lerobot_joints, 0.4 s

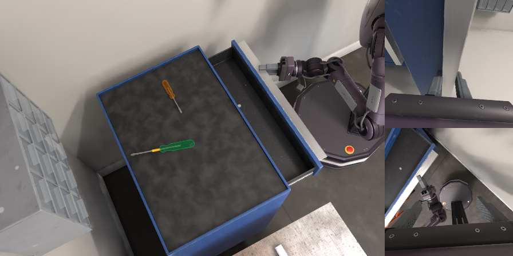R joints 152 -14 -122 66 -84 73 154, 438 74 1229, 0 0 -100, 0 -100 0, 110. L joints -16 32 -47 121 71 -6 -84, 453 231 916, 95 30 0, 0 0 100, 24. Torso joints 702. Camera 357 1025 2159, 21 -35 -91, -94 -31 -10
{"right_j1.pos": 151.8, "right_j2.pos": -13.6, "right_j3.pos": -121.6, "right_j4.pos": 65.5, "right_j5.pos": -84.0, "right_j6.pos": 72.7, "right_j7.pos": 154.0, "right_grip.pos": 100, "left_j1.pos": -16.0, "left_j2.pos": 32.2, "left_j3.pos": -47.2, "left_j4.pos": 120.9, "left_j5.pos": 71.2, "left_j6.pos": -6.5, "left_j7.pos": -83.8, "left_grip.pos": 22, "t1.pos": 702.0}

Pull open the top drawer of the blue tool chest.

{"right_j1.pos": 151.8, "right_j2.pos": -13.6, "right_j3.pos": -121.6, "right_j4.pos": 65.5, "right_j5.pos": -84.0, "right_j6.pos": 72.8, "right_j7.pos": 154.0, "right_grip.pos": 100, "left_j1.pos": -21.4, "left_j2.pos": 26.6, "left_j3.pos": -46.9, "left_j4.pos": 122.6, "left_j5.pos": 69.3, "left_j6.pos": -0.6, "left_j7.pos": -88.7, "left_grip.pos": 0, "t1.pos": 701.7}
